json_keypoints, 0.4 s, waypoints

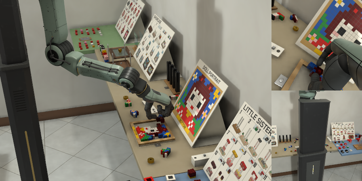R 456 -204 41, 4 2 -100, 100 -7 4, 13, tips 23 33 129, 23 78 131, 8 54 76, -13 52 68. Base. Camera -58 -1732 940, 23 87 -43, 96 -28 -5
{"arm": {"points": [451.6, -206.0, 161.1, 439.6, -202.9, 40.5, 473.0, -205.2, 41.8], "thumb": [22.7, 33.1, 129.1], "index": [23.1, 77.6, 131.4], "middle": [8.2, 53.7, 76.1], "ring": [-13.3, 51.9, 67.8]}, "base": [0.0, 0.0, 0.000]}

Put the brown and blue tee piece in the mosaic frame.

{"arm": {"points": [450.5, -205.6, 152.1, 446.0, -203.2, 31.8, 465.9, -204.5, 32.6], "thumb": [21.7, 38.1, 127.1], "index": [24.1, 69.7, 127.4], "middle": [8.2, 53.4, 76.3], "ring": [-13.3, 52.0, 67.8]}, "base": [0.1, 0.0, 0.000]}
